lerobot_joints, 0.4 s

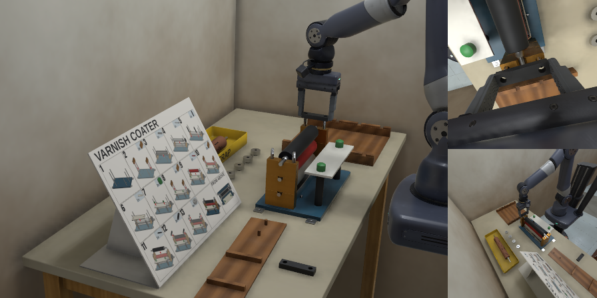R joints 19 21 96 0 62 72, 430 -123 172, 1 0 -100, 100 -1 1, 76. Torso joints 475. Base. Camera 14 1480 705, 37 -85 -37, -92 -40 2
{"j1.pos": 18.6, "j2.pos": 21.2, "j3.pos": 96.4, "j4.pos": 0.4, "j5.pos": 61.8, "j6.pos": 71.9, "grip.pos": 69, "t1.pos": 475.4, "forward.pos": 0.0, "left.pos": 0.0, "turn_left.pos": 0.0}

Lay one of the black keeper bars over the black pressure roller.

{"j1.pos": 18.5, "j2.pos": 23.0, "j3.pos": 97.8, "j4.pos": 0.4, "j5.pos": 58.5, "j6.pos": 72.0, "grip.pos": 60, "t1.pos": 475.5, "forward.pos": -0.1, "left.pos": 0.1, "turn_left.pos": 0.0}
